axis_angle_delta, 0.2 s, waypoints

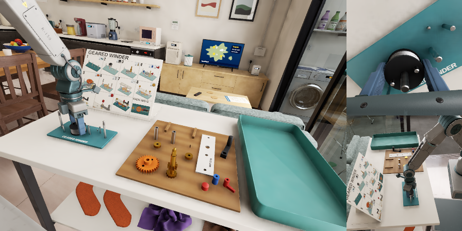R 466 210 28, 0 -1 -100, -28 -96 0, 55. Camera 100 -329 406, 82 33 -46, 42 -90 10

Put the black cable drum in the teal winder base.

position: 0.0 0.0 -0.1; rotation: 0.37 -0.88 -0.28 0.1; gripper: 4.5
